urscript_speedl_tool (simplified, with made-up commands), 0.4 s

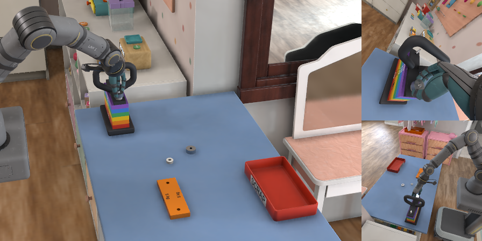R -188 933 1707, 0 100 0, 26 0 97, 24, tips 12 21 104, 20 57 105, 6 58 105. Base. Camera 1081, 1 52 85, 100 -2 0

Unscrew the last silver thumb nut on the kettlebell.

speedl(in_tool([0.001, -0.001, 0.003, 0.00, 0.02, 0.47]), a=5)
rq_move(164)
set_thumb([-0.001, -0.019, 0.002])
set_index([0.001, 0.014, 0.003])
set_middle([0.001, 0.013, 0.003])
set_base([0.000, 0.000, 0.000])
